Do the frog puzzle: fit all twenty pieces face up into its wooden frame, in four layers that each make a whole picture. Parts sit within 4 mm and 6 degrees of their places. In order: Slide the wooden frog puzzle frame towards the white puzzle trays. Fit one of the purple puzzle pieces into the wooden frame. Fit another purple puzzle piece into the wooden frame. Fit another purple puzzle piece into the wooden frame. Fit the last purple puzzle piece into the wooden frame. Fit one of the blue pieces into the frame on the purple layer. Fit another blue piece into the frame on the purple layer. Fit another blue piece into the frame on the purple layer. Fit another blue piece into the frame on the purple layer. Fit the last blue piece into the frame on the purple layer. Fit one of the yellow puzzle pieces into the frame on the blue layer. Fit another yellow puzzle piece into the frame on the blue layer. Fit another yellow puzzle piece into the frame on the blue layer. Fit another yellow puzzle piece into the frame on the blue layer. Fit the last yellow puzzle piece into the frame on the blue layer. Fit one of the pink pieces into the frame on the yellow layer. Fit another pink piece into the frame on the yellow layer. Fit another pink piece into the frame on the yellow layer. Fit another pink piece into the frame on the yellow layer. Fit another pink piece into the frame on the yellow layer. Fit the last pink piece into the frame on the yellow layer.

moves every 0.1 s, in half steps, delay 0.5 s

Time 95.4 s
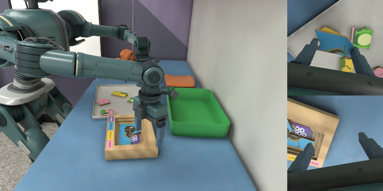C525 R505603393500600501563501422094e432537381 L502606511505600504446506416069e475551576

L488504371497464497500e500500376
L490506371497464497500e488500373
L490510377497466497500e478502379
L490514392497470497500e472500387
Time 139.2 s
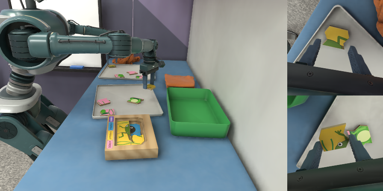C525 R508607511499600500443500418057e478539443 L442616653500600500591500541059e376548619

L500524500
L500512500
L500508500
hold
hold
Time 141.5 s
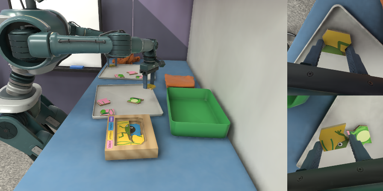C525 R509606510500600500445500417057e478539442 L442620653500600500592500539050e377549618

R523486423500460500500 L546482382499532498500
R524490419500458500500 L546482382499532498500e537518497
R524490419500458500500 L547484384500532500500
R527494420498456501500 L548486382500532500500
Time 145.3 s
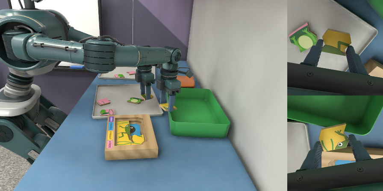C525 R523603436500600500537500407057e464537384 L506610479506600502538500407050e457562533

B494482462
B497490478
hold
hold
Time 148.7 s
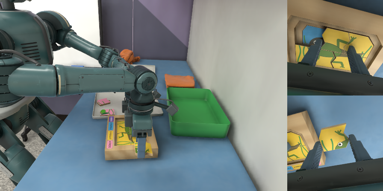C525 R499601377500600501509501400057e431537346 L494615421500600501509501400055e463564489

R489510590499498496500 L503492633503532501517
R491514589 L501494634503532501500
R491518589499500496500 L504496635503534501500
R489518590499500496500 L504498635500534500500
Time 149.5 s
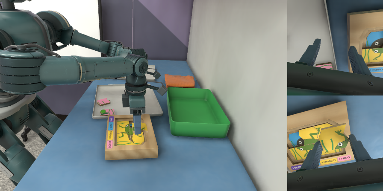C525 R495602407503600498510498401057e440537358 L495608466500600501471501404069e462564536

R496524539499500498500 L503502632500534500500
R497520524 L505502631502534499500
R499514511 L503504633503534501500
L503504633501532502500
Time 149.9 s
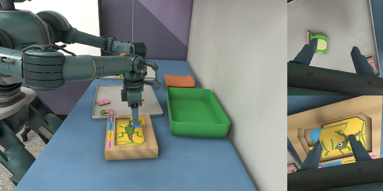C525 R493607425505600496510496401057e446539369 L495608495500600501449501414072e452559558

L503506633500534500500
L503508632500534500500
L503510632500534500500
L505510633500534500500
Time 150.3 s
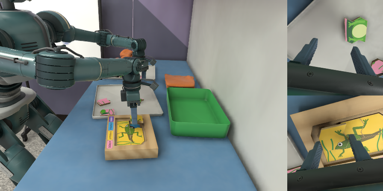C525 R492611432506600496510495401057e447542374 L496608523500600501430501429072e438553573

L505512633500534500500
L503516632502532499500
L502518623502532499500
L503522613500528500500
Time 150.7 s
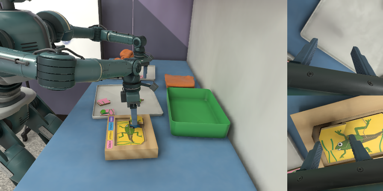C525 R492612432506600496510495401057e447542374 L497609552500600501415500448072e427548581

L503524587500522500500
L501524556502516499500
L502518527
L501510510500504500500
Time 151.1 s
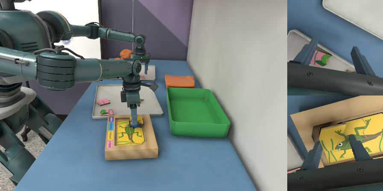C525 R492612432506600496510495401057e447542374 L497612580501600501405501469072e423547583

hold
hold
hold
R499510503
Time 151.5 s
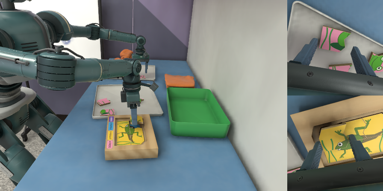C525 R492612432506600496510495401057e447542374 L497617596501600501401501483072e424549582

R498518507499498498500
R497520505
R499516503
R499510503501500502500
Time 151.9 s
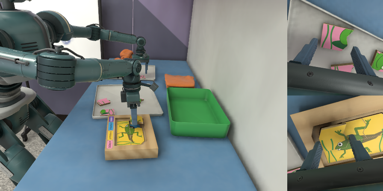C525 R492612432506600496510495401057e447542374 L497618597501600500401501484072e425549582

R499504503503500503500
R499502503504500505500
R498504501507500508500
R498506501507500508500
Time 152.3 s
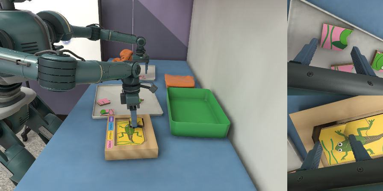C525 R492615433507600496511495401057e448544374 L497618597501600501401501484072e425549582

R499506498504500507500
R500502500503500503500
hold
R500500500
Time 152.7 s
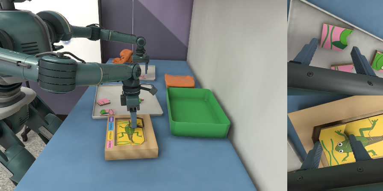C525 R492616434504600498511497401057e448545374 L497617597501600501401501484072e425549582

hold
R500500500500500500510
R500500500500500500505
R500496500
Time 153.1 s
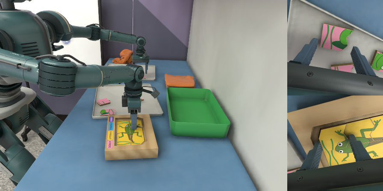C525 R491617434500600501511501401057e447546374 L497617597501600501401501484072e425549582

R500488500
R498480501500496500500
R487476513500480500500
R472474530500456500500
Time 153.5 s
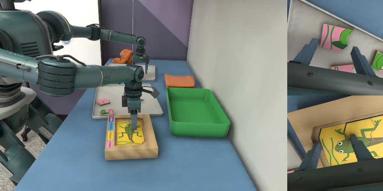C525 R491617433500600501511501401064e447546374 L497617597501600501401501484072e425549582

R455478548498430501500
R443486558498414501500e507486523
R437496566500404500500e510486532
R437500566500400500507e509494535 Le503496501
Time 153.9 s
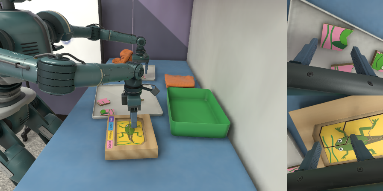C525 R490614434500600501517501401062e447544374 L497617597501600501401501484072e425549582

R436506567500400500500
R436508567500402500500
R440518561500408500500
R450524552500420500500
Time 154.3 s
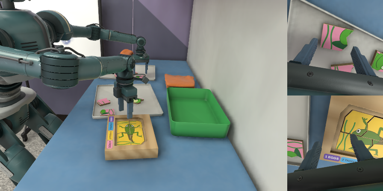C525 R479610446500600501569501427062e449541378 L497617597501600501401501484072e425549582

R464528537500442500500
R478528524500466500500
R491518511500486500500
R499508503501496502500
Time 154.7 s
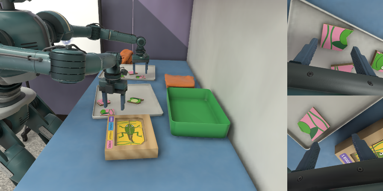C525 R466612460500600500599500490069e451542387 L497617597501600500401501484072e425548582

hold
hold
R497512499 L500514500
R497524499 L501526502500498500500
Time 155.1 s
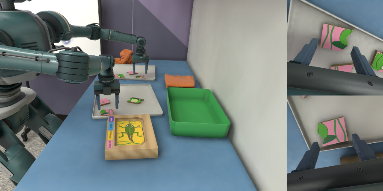C525 R460618465500600500598500520069e451545393 L497617597501600501401501484072e425548582

R499528498 L501528502
R500522500 L500522500
R500514500 L499514498
hold
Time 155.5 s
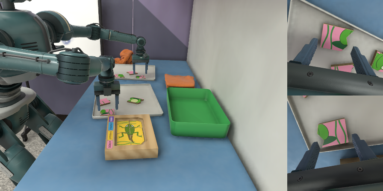C525 R460619465499600500598501520069e451546393 L497618597501600501401501484072e425548582

R500502500 L500502500
R498500501499500498483 L500500500500500500483
hold
R500500500500500500500
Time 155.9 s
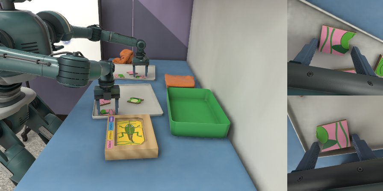C525 R460623465499600500598501520069e451548393 L497623597501600501401501483072e426550581

hold
hold
hold
hold
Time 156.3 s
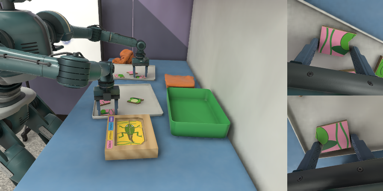C525 R460624465500600500598500520061e451548393 L497623597501600501401501483064e426550581

hold
L501500502
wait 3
R500492500 L499484498
R500482500 L499468492500498500500
R503470495500504500500 L496458461500490500500
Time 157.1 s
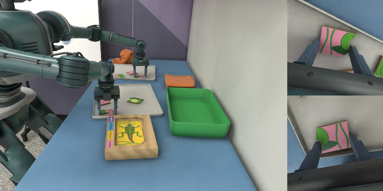C525 R460624465500600500598500520060e451548393 L497623597501600501401501483063e426550581

R506462486500508500500 L492460425500480500500
R513460468500518500500 L487466395501472502500
R518462452500530500500 L486472378500468500500
R523466436500540500500 L485478370500466500500
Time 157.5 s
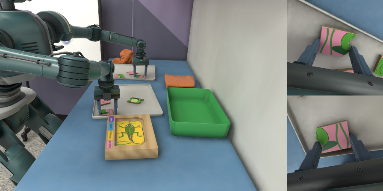C525 R460622465500600500598500520060e451548393 L497620597501600501402501483063e425549582

R527470428500544500500 L485482370498464501500
R530476423500546500500 L485484368498464501500
R531480421499548503500 L485486368500464500500e534512483
R530484419498548501500 L485486370500464500500e541514478
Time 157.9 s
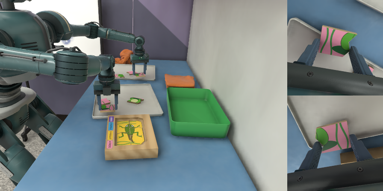C525 R463614459500600500600500506060e451543386 L495613576501600501406501465063e421546584

R531486421500548500500 L487488370498464501500
R531488421500550500500 L485490370498464501500
R531490421500550500500 L485490370500464500500
R530492419500548500500 L487492370499464498500
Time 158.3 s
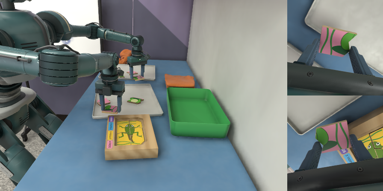C525 R469608443499600500596501473060e447540372 L492610549501600501418501442063e425548582

R530494419500548500500 L487494368497464499500
R530496419498550501500 L485494368498464501500e570524425
R530498419498550501500 L485494368498464501500
R530502419500548500500 L487494370500464500500
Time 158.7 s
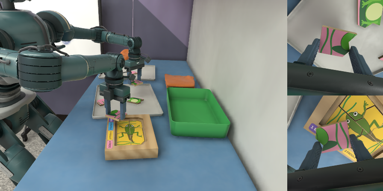C525 R475606426499600501580501440060e441538360 L489607521500600501436501423063e437553574

R531504421499548498500e478496469 L487498368500464500500
R528508426497546499500e482498478 L487500368498464501500
R527510433498542501500e486502483 L485502370497464499500
R520516445500534500500e487506487 L485504368497466499500e537500387
